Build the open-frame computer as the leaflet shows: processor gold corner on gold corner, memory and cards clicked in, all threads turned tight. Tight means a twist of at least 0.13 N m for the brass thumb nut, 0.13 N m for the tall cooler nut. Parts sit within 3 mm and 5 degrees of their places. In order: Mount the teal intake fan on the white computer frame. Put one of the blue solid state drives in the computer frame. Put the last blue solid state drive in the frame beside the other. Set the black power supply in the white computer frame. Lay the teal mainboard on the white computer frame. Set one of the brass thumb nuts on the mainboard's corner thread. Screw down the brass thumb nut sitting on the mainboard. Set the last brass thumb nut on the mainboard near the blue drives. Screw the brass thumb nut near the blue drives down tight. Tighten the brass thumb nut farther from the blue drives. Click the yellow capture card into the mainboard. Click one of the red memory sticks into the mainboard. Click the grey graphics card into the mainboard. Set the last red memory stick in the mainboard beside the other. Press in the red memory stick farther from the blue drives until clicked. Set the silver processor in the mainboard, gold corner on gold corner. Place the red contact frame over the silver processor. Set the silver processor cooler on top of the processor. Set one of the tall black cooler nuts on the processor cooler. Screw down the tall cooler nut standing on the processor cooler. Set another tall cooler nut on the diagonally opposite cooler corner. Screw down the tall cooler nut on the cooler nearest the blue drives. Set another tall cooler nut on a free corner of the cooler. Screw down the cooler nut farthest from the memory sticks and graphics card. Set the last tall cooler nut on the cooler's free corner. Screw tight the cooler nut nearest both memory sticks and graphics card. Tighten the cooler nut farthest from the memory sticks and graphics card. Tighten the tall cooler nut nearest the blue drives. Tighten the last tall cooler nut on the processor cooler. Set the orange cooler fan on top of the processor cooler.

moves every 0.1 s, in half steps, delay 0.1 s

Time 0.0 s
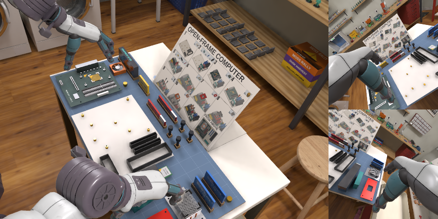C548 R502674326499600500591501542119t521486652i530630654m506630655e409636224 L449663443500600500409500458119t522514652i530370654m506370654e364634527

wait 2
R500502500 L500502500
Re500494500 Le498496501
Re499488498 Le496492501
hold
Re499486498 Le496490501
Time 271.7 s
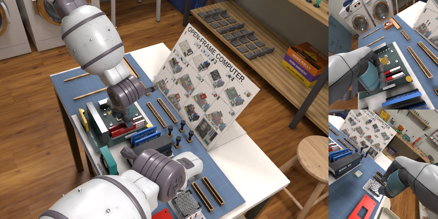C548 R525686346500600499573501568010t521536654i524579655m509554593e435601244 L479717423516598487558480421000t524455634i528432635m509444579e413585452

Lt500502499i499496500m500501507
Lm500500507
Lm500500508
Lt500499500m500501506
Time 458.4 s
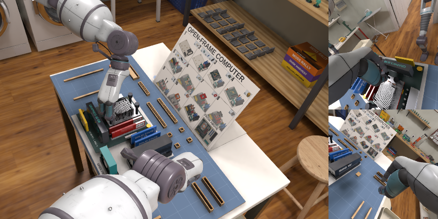C548 R525686346500600500573500569008t521538653i523579655m508555593e435598245 L466706426501600499524501597005t522454653i534429654m508428654e383628506

L499498498502504501500
hold
hold
Lt500485495i498508497m500506497
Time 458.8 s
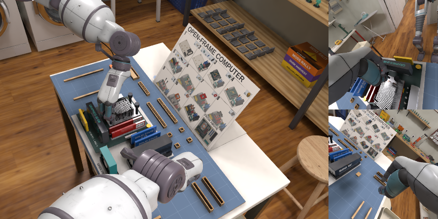C548 R524686346500600500573500569008t521538653i523579655m508555593e435598245 L466706426500600500525500597006t523454653i534428654m508428654e384628506

Lt500499500i500501500m500501500
Lt500501500i500499500m500499500
hold
Lt500500499i500499500m500499500
Li500499500m500499500
Lt500503500i500495500m500495500
Lt499508500i500492500m500491500
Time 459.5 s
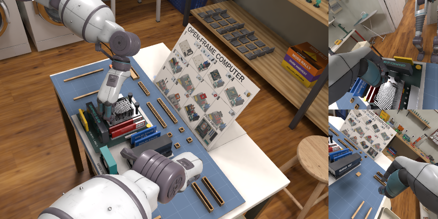C548 R524686346500600500573500569008t521538653i523579655m508555593e435598245 L466706426500600500525500597012t523457653i535425655m508426654e384628505

Lt499509500i499493500m501491500
Lt499505500i499497500m501496500
Li499500500m500501500
L500500500t500499500
hold
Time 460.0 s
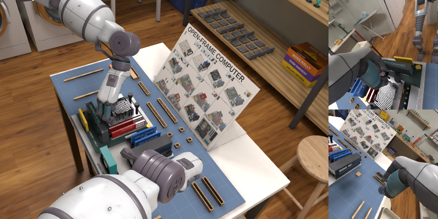C548 R524686346500600500573500569008t521538653i523579655m508555593e435598245 L466706426500600500525500597025t521465653i534419655m509419654e384628506

L499498498
L499496498
L499494498
L500494500
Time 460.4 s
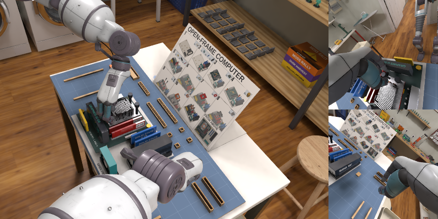C548 R524686346500600500573500569008t521538653i523579655m508555593e435598245 L466705425500600500525500597024t521464653i534420655m509420654e384628506

L500494500
L500494500500496500500
L500496500500484500500e489492512
L500500500498466501500
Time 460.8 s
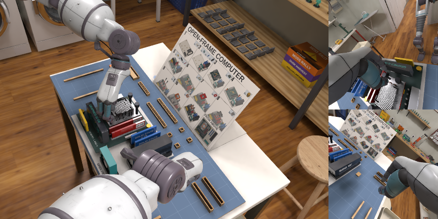C548 R524686346500600500573500569008t521538653i523579655m508555593e435598245 L466704425500600500523500597024t521464653i534420655m509420654e384627506

L499502502498446501500e463484536
L497504503498430501500
L499500502499422498500e453460545
L498502501498426499500
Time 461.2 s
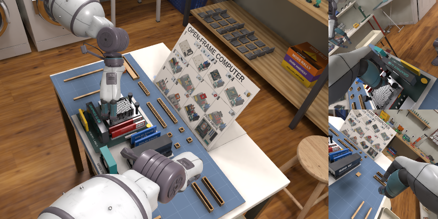C548 R524686346500600500573500569008t521538653i523579655m508555593e435598245 L465704425499600500481500598024t521464653i533420655m509420654e377624512

L500498500498436499500e474438524
L500500500499442498500e490420509
L498500501499452498500
L498500499498464499500e499450498
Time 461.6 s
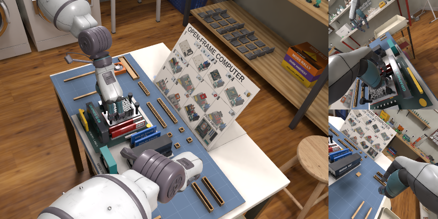C548 R524686346500600500573500569008t521538653i523579655m508555593e435598245 L465705425499600500436500577024t521464653i533420655m509420654e372608517

L500498500498478499500
L500500500499492498500
hold
hold
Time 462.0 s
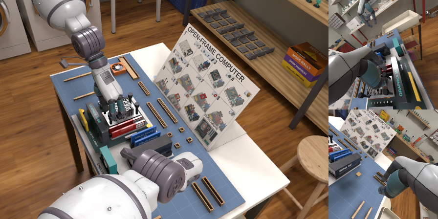C548 R524686346500600500573500569008t521538653i523579655m508555593e435598245 L465705425500600499429501570024t521464653i533420655m509420654e372604516

L500504500502500501500t500501500i500501500
L498506499t500497500i500505500m501503500
L498506499502500501500t500496500i500505500m501504500
Li500506500m500504500
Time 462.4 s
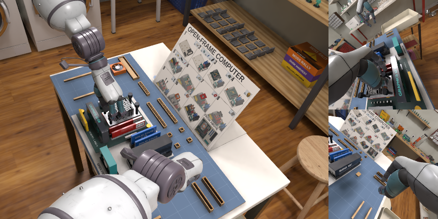C548 R524686346500600500573500569008t521538653i523579655m508555593e435598245 L465706425499600500429500570021t522463653i534422655m509421654e373604516

L500500500t500496501i500506500m500504501
Lt500497500i500506499m500504500
Lt500496500i500500499m500505500
Lt500495500m500501500
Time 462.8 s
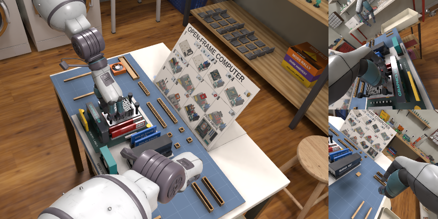C548 R524686346500600500573500569008t521538653i523579655m508555593e435598245 L465706425499600501429499570011t522458653i534427655m509426655e373604516

hold
Lt500495498i499504499m500503498
Lt501485495i498510498m499509496
L500500500500502500500t502476490i497515495m499514493
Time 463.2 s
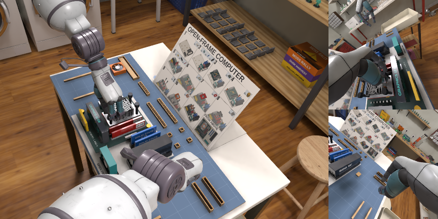C548 R524686346500600500573500569008t521538653i523579655m508555593e435598245 L465706425499600500429499570008t522455653i534427654m509427654e373604516

L500500500500516500500t502481493i498512496m499512495
L501500502500530500500t502483494i498510497m499509496
L501500502500538500500
L501500502500538500500e502538499
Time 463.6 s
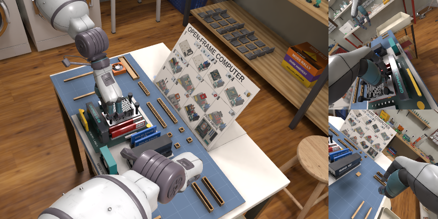C548 R524686346500600500573500569008t521538653i523579655m508555593e435598245 L465706425500600501443499582006t523455653i533427655m508429654e373610516

L502498499500536500500t500480493i498512496m500509496
L502498499501536502500t500478491i498514494m500511495
L500498500501536502500t500475490i498515494m500511495
L500498500500534500500t499478491i498513495m500510495e513526488
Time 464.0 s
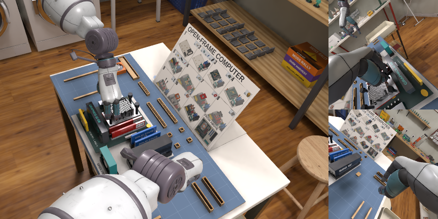C548 R525686346500600500573500569008t521538653i523579655m508555593e435598245 L465706425500600501467499594005t524454653i534428654m509429654e374618515

L500498500500532500500t498484494i498510497m500508497
L499498498501532502500
L499498498501532502500
L499500498501530502500e520508482
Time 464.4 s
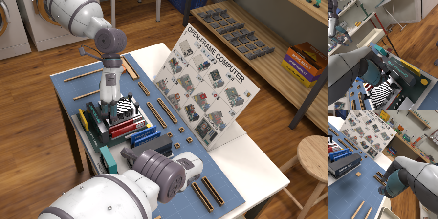C548 R524686346500600500573500568008t521538653i523579655m508555593e435598245 L465706425500600500490500600005t524455653i535429655m509429654e378623512

L500500500501528502500t498480493i497510496m499508496
L500500500502528501500t497482493
L500500500502526499500t497483493i497509496m500507496
L500498500502524499500t497480492i498510496m500508496
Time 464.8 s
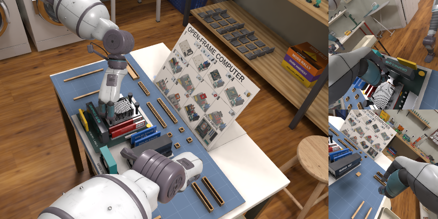C548 R524686346500600500573500569008t521538653i523579655m508555593e435598245 L465706426500600500510500599005t524455653i534429654m508430654e381624508

L500498500501524502500t498478491i498512495m500509495
L499498498501522502500t498476490i497514495m500511495e520498482
L499498498500514500500i497513495
L499498498502506499500t497476490
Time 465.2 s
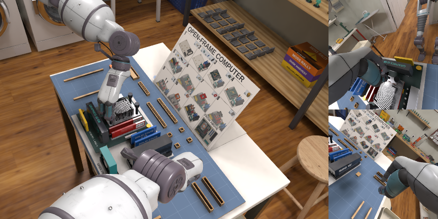C548 R525686346500600500573500569008t521538653i523579655m508555593e435598245 L466706426500600500525500597005t524454652i534429654m508430654e384625506

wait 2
Lt497482493i498510496m500508496
Lt499494498i499503499m500503499
Lt500501500i500499500m500499500
hold
Li500499500m500498500
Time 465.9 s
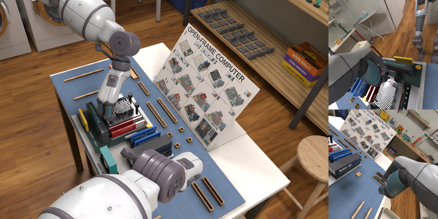C548 R524686346500600500573500569008t521538653i523579655m508555593e435598245 L466706425500600500525500597007t524456653i534428654m508429654e385625505

Lt499500500i500499500
Lt499502500i500497500m500497500
Lt499507500i500493500m500492500
Lt498508500i499493500m501491500
Lt498505500m501494500
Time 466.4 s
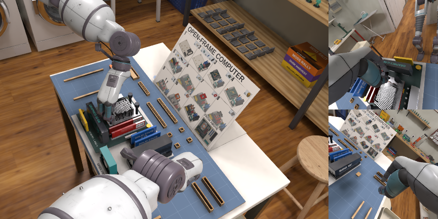C548 R524686346500600500573500569008t521538653i523579655m508555593e435598245 L466706425500600501525499597014t524459653i534424654m508425654e385625505

Lm501499500
L500498500
L500496500
L500494500
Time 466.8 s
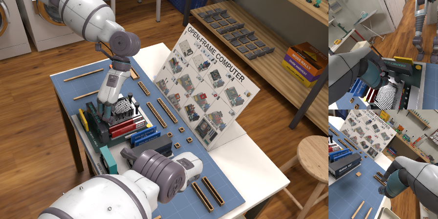C548 R524686346500600500573500569008t521538653i523579655m508555593e435598245 L466705425500600501525499597025t522464653i534419654m509420654e385625505

L499494498
L499494498
L499496498500498500500
L500498500500488500500
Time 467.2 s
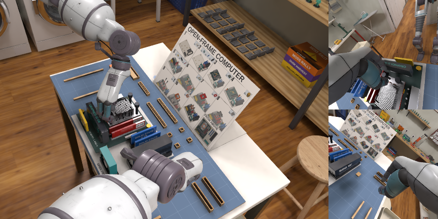C548 R524686346500600500573500569008t521538653i523579655m508555593e435598245 L466704425500600501525499597024t522464653i534419654m509420654e385624505

L498500501500476500500
L499500502500454500500e468484532
L499500502500436500500
L499500502499426498500e454462543
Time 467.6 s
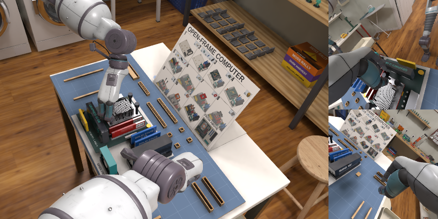C548 R525686346500600500573500569008t521538653i523579655m508555593e435598245 L465704425499600501507499600024t522464653i534419654m509420654e381623509

L498502501498424499500
L499498502497428497500e470436525
L498500501499436496500
L500500500499448496500e499412496
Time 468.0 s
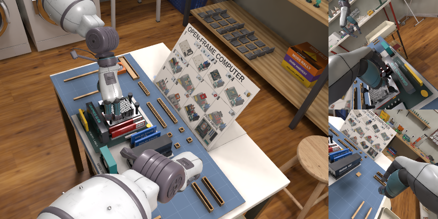C548 R524686346500600500573500569008t521538653i523579655m508555593e435598245 L465705425499600501455498589024t522464653i534419654m509420654e374613515

L498500499498462499500
L498498501498474499500e504450491
hold
hold
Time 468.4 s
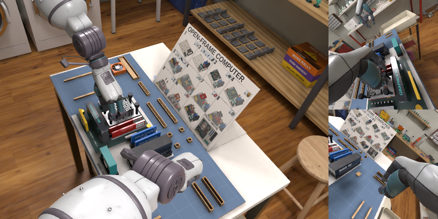C548 R524686346500600500573500569008t521538653i523579655m508555593e435598245 L465705425499600499430500571024t522464653i534419654m509420654e374598514

L500502500
hold
hold
L501506498502500501500
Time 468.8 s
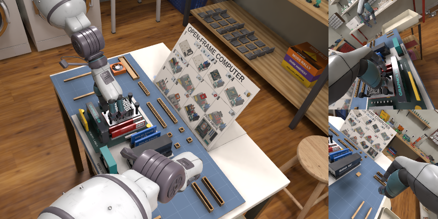C548 R524686346500600500573500569008t521538653i523579655m508555593e435598245 L465705425500600499429500570024t522464653i534419654m509420654e374597514

L501510498t500496500i500504500m500504500
hold
L500502500t499496500i500504500m500504500
Lt499497500i500504500m500504500
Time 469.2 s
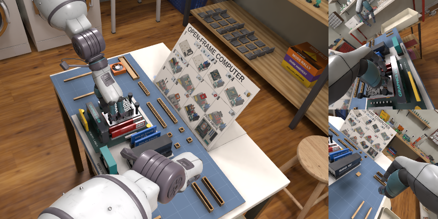C548 R524686346500600500573500569008t521538653i523579655m508555593e435598245 L465706425499600501429499570017t522461653i534423654m509424654e375598513

Lt500497500i500504500m500504500
Lt500497500i500505500m500504500
Lt500497500i500505500m500504500
Lt500501500i500501500m500499500
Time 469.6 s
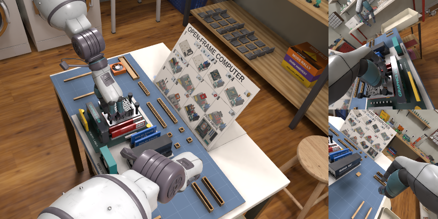C548 R524686346500600500573500569008t521538653i523579655m508555593e435598245 L465706425499600501429499570010t521458653i534428655m509428654e375598513

Lt501490497i499504498m500504498
Lt502480493i498509496m499508496
Lt503476491i498511495m499511495
Lt502483494i498508497m499508497
Lt502482494i498509497
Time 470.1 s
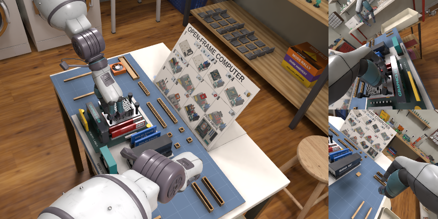C548 R524686346500600500573500569008t521538653i523579655m508555593e435598245 L465706425499600500429499570006t522456652i534428654m508430653e375598513

Li498510497
L500498500500502500500t502481494m500507497
L500498500500516500500t502481493
L500500500500530500500t502480493i498511496m500508496
L500500500500536500500
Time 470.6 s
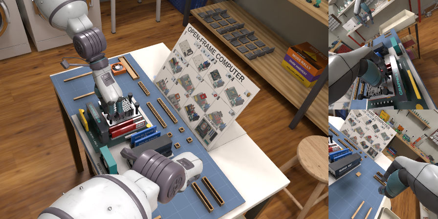C548 R524686346500600500573500569008t521538653i523579655m508555593e435598245 L465706425499600501437499578006t523455652i534428654m509430653e375602514

L500500500501538502500t501478492i497512495m499509496e501550504
L499500498501538502500t500477491i497513495
L499500498500538500500t499477491i497514495
L499498498500536500500t499476490i497515495m500508496
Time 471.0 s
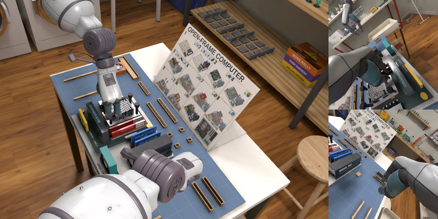C548 R524686346500600500573500569008t521538653i523579655m508555593e435598245 L465706425499600501458499591005t524455652i534428654m508432653e375610515

L501498498500534500500e513528488
L501500498501532502500t498476490i497515494
L501500498501532502500
L499500498501532502500
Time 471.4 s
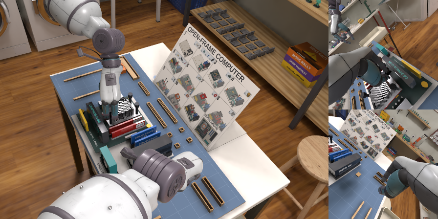C548 R524686346500600500573500569008t521538653i523579655m508555593e435598245 L465706425499600500484500599004t525454652i533427655m508432653e377619512

L499500498500530500500t496476490e520510482
L499500496502528499500
L499498496502528499500
L499500498502528501500
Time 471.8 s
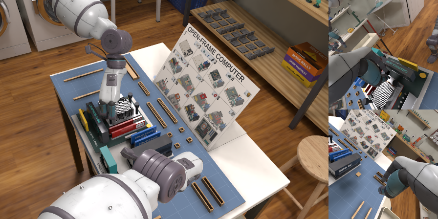C548 R525686346500600500573500569008t521538653i523579655m508555593e435598245 L466706426500600500502500600004t525454652i533427655m508432653e380621510

L499500498502526501500t495477491
L499500496502524501500
L499500498500522500500
L499500498500516500500t494477490m500505497
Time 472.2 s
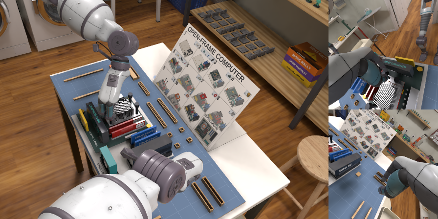C548 R525686346500600500573500569008t521538653i523579655m508555593e435598245 L466706426500600500522500598004t525454652i533427655m508433652e384624506

Le508492493
hold
hold
Lt495482493i498512495m500504498
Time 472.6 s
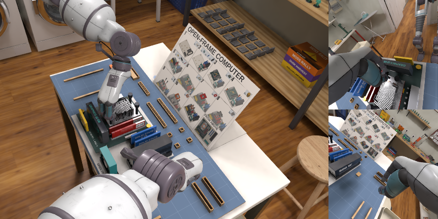C548 R524686346500600500573500569008t521538653i523579655m508555593e435598245 L466706426500600500525500597004t525454652i533427654m508433652e385623505

L498498499t498494498i499504499m500501499
Lt500501500i500499500m500499500
hold
Li500499500m500499500
Lt500500499i500499500m500498500
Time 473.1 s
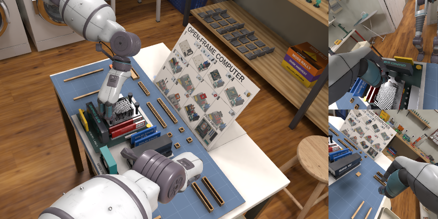C548 R525686346500600500573500568008t521538653i523579655m508555593e435598245 L466706425500600500525500597008t525457653i534425655m507432653e385623505

Lt500501499i500497500m500496500
Lt499506500i500494500m501490501
L500500500t497507501i500496500m501488501
Lm502491501
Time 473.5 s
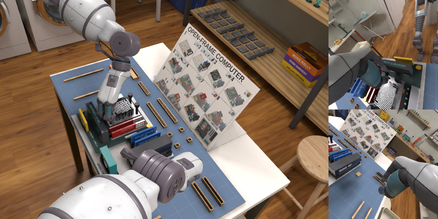C548 R524686346500600500573500569008t521538653i523579655m508555593e435598245 L466706425500600500525500597020t524462652i534421655m508423653e385623505

Lt498502501m501497501
L500500500
L500498500
L500494500
L499492498t499500500
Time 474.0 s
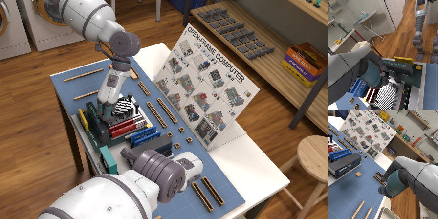C548 R524686346500600500573500569008t521538653i523579655m508555593e435598245 L466706425500600500525500597024t522464653i534420655m509419654e385623505

L499494498
L499496498500498500500
L500498500500488500500
L501500502500474500500
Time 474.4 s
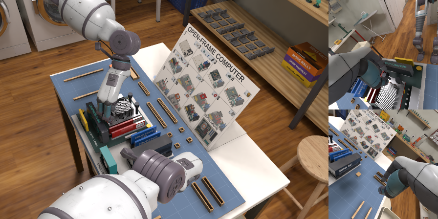C548 R524686346500600500573500569008t521538653i523579655m508555593e435598245 L466704425500600500524500597024t521464653i534420655m509419654e385622506

L499502502500454500500e468484532
L498500501500436500500
L499498502499426498500e456458542
L498500501499424498500
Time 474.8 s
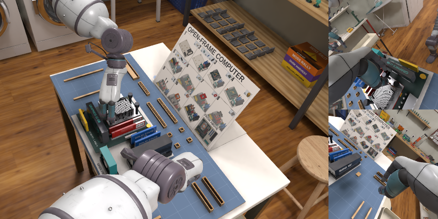C548 R524686346500600500573500569008t521538653i523579655m508555593e435598245 L466704425499600501487498599024t521464653i534420655m509419654e378616512

L498500501499430498500e475432520
L500500500499440496500
L500498500499450496500e498420494
L498500501498460499500
